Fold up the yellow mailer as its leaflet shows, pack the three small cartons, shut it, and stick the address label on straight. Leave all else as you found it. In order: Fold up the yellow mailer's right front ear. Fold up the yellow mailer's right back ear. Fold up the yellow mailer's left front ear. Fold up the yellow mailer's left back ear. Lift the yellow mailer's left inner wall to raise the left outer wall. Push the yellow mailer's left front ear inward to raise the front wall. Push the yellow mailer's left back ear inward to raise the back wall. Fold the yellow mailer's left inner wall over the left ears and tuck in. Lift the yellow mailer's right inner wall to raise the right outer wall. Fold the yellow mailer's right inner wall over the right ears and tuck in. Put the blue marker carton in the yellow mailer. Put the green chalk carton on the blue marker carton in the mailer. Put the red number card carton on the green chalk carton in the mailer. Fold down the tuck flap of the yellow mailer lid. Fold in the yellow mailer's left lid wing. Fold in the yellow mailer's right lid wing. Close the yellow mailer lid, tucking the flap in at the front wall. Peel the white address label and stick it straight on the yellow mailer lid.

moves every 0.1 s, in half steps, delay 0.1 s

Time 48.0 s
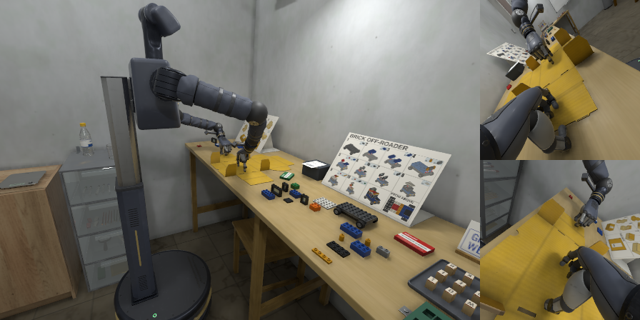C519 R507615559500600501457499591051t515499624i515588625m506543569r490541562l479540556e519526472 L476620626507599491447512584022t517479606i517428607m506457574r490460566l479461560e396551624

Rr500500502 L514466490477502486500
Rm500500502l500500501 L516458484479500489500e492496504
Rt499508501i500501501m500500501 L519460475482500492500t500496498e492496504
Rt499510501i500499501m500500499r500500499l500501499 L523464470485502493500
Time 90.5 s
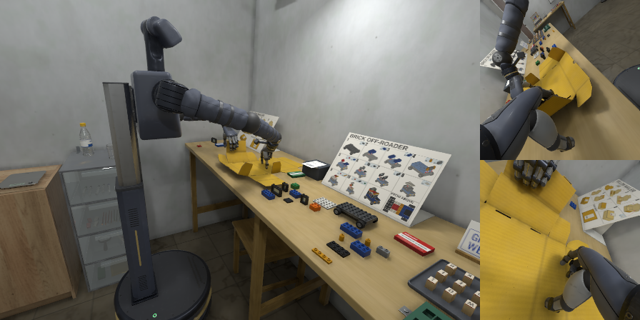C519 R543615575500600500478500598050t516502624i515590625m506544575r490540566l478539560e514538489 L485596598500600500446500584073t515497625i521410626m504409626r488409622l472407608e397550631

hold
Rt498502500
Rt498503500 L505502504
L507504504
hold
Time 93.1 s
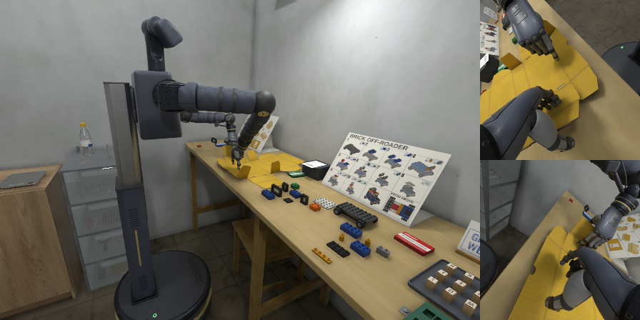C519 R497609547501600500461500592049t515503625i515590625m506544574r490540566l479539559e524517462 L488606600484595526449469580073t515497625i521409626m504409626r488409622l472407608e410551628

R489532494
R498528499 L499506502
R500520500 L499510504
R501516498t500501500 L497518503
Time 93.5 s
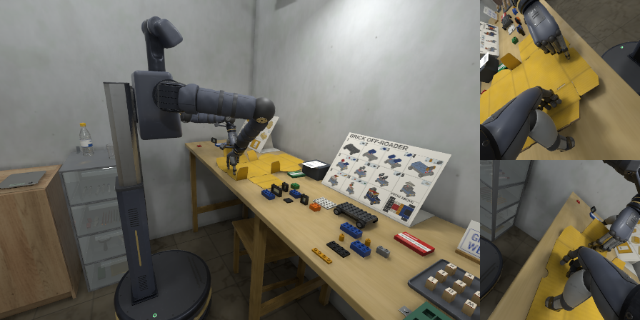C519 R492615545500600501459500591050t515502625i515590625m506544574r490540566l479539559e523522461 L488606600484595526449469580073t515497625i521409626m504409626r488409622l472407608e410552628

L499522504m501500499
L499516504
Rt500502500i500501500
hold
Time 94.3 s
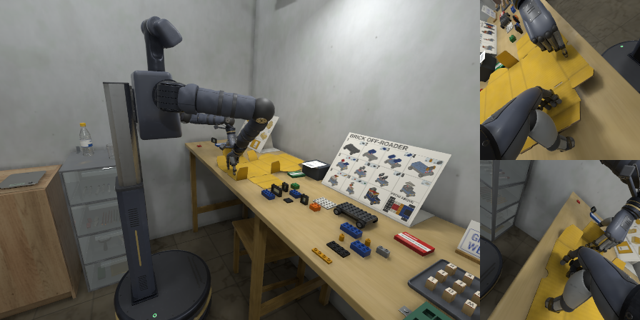C519 R492615545500600500459500591050t515503624i515591625m506544574r490540566l479539559e523522462 L487609601484595526449469581073t515497625i521409626m504409625r488409622l472407608e410553628

R554468503502496501500t500502500 L508436488486502491500
R580486508500496500500t500499500i500499500 L506426487480500489500
R592498508500494500500 L515418494477500486500
R594504509500494500500 L527418503475500485500
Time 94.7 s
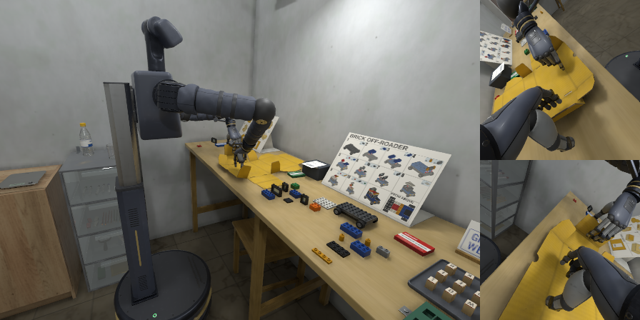C519 R505610546500600500457500590048t515504624i515591626m506544574r490540566l479539559e523522457 L489595598491598515448482584073t515497625i521409626m504409626r488409622l472407608e408550630

R581516510500496500500 L539432509475494485500
R559524512501496498500e494530517 L551450513479488487500
R532528506501498498500e495522515 L561476514483478488500
R510528501e496516511 L564494511488472492500
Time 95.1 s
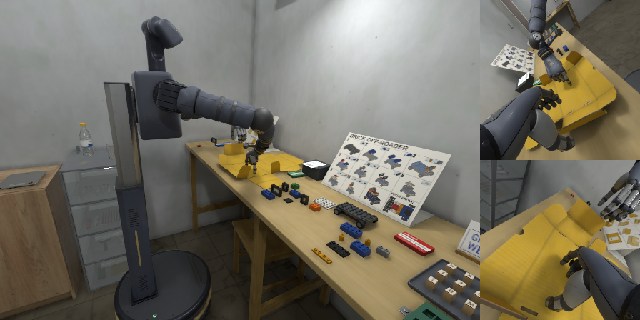C519 R521614548500600500453500589049t515503624i515590625m506544574r490540566l479539559e522530458 L499582599501600498442502582073t515497625i521409626m504409626r488409622l472407608e410548630

R503528499 L540502505495482496500
R499538496 L516502501499494497500
R499540496
hold
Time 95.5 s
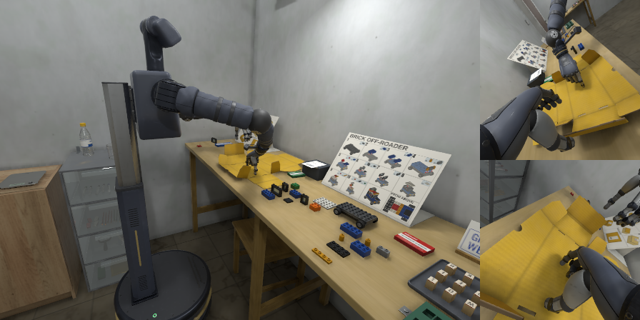C519 R521615548501600501454499589051t516501624i515589625m506544574r490540566l479539559e521532459 L506581600505600494434507575073t515497625i521409626m504409626r488409622l472407608e414549628

Rt499503501i500502501
Rt498504501i500503500
Rt498505501
Ri499504500
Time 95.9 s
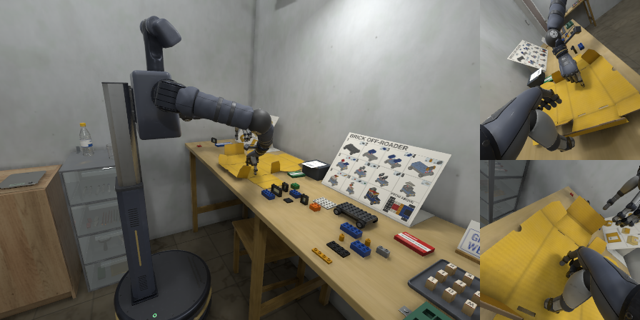C519 R521615548500600501454499589051t516501624i515589626m506544574r490540566l479539559e521532459 L506582600505600495434507575073t515497625i521409626m504409626r488409622l472407608e414549628

Rt497505501i499504500 L509504505
Rt497506500i499505500 L511504506
hold
R502540494t497506500
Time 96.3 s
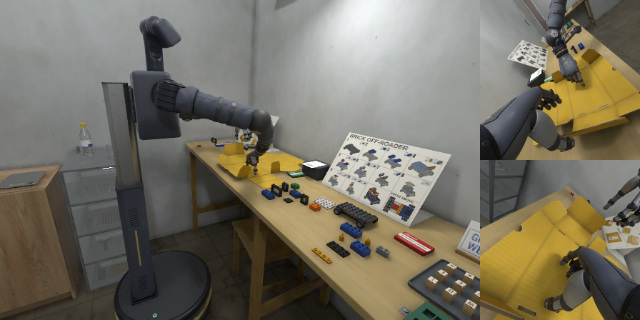C519 R521615548501600501454499589050t516501624i515589626m506544574r490540566l479539559e521532459 L506582600505600495434507575073t515497625i521409626m504409626r488409622l472407608e414549628

hold
Rt497506501i500505500
Li499499500m500501500
Rt496507501 Lt500504500i498496500m500513497r500507499l500501501
Ri499505499 Lt500509500i496490500m501535482r500529491l502519503
Lt500513499i495488499m502541463r502548467l506545491
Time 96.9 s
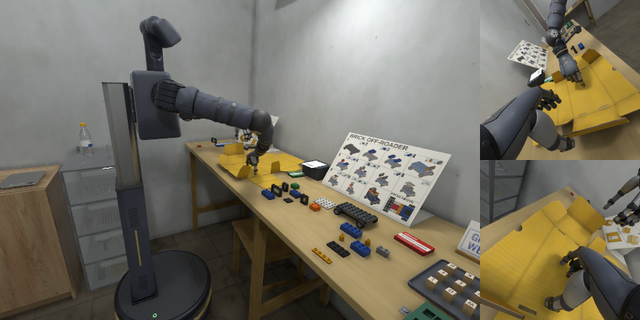C519 R521615548500600501454499589049t516503624i515590626m506544574r490540566l479539559e522532459 L506582600505600495434507575072t515499625i520406626m504418624r488413621l472409609e414549628

Lt500511499i496491498m502531454r502541452l507551465
Lr502520457l503530450
Lm501503486l501507464
Rt496507500 Lm500500496l499497485
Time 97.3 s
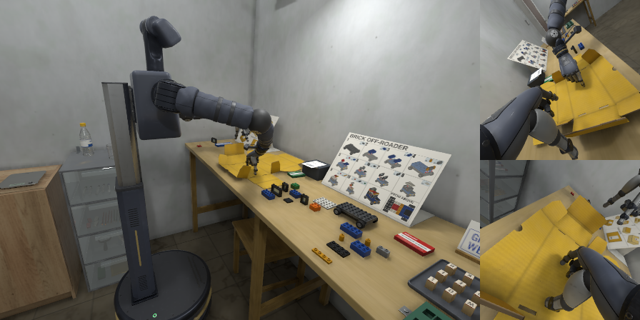C519 R521615548501600501454500589050t516502625i515590625m506544574r490540566l479539559e522532459 L506582600505600495434507575071t515512623i515395624m506456576r490460571l479463569e414549628

Lm500500499r500500498l500499495
L511508506t500488502i500508502r500499498l500499497
L518514508497498503500t500485502i499511502l501500498
Rt495507500 L525518508i499512501
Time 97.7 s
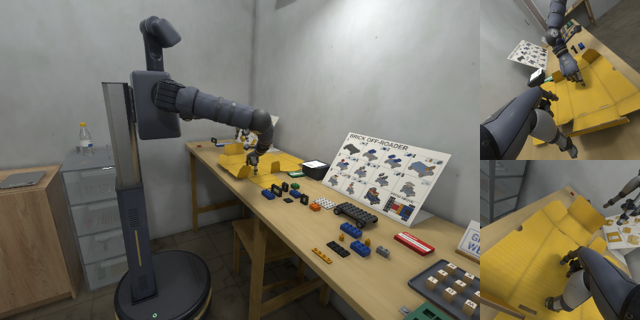C519 R521615548501600501454500589050t515503624i515591625m506544574r490540566l479539559e522532459 L507582600505600495434507575064t515507624i515400625m506456574r490460566l478461560e414549628

L527520509497498503500i500511495
L527520509497500503500i500509491
L527520509497500503500t500500497i501512482
L527520509497498503500t500496493i501510486
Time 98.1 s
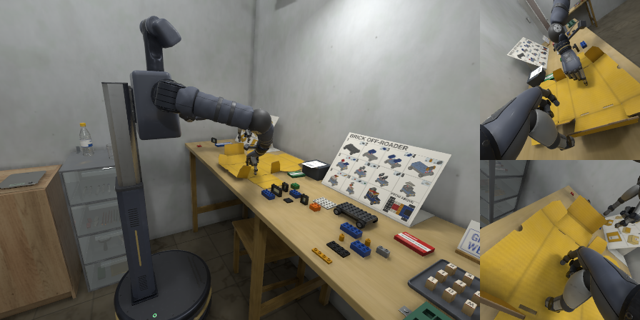C519 R521615548501600501454500589050t515503624i515591625m506544574r490540566l479539559e522532459 L511585601503600492433508574045t515496625i515416619m506456574r490459566l479461560e418550626

Rt496507501 L527520509497498503500t500491486i501509492
L527520509t501489484i501503499
Rt497507501i500504500 L525520508497500503500t501489488i500503500
L525520508497500503500t500499501i501503499
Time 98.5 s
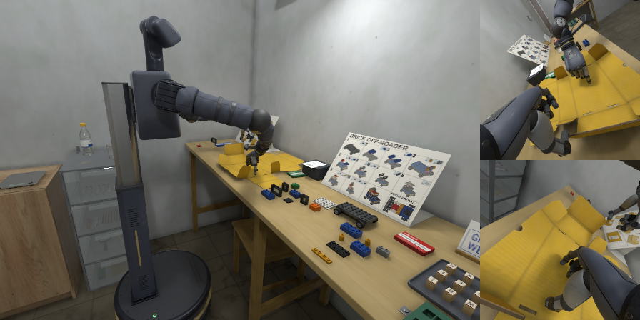C519 R521615548501600500454500589050t515503624i515591625m506544574r490540566l479539559e522532459 L515588602501600490432508573029t516485610i516426608m506456574r490459566l479461560e423551624

L525520508497498503500t500493501i502510497m500500498r500500498l500500498
Rt497507500 L527520509497498503500t500498498i500501500m501500500r500501500l500500499
L526520511t500500495i499498501m500500501r500500501
Rt498507500 L527520509497500503500t500503497m500500501l500500501
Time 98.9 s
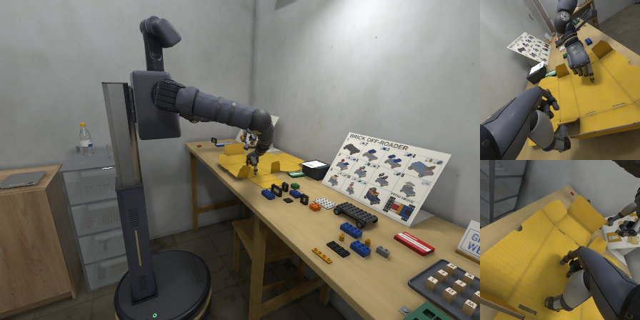C519 R521615548501600501454500589050t516503624i515591625m506544574r490540566l479539559e522532459 L519592603499599488431508572021t516480608i517431607m506456574r490460565l479461559e427551621

L527520509497498503500t500500499i500499500
L527520509497498503500t501497500i500499500
L524520510
Rt498507501 L525520508497500503500
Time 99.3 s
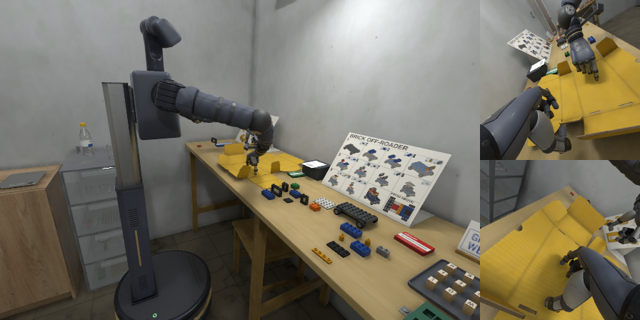C519 R521615548501600501454500589050t516503624i515591625m506544574r490540566l479539559e522532459 L523595604498599486431509572023t516480607i517428608m506456575r490460566l478461560e433550618

L524522510497498503500
Rt499507501 L521540507
L513570504
L515570494498500499500
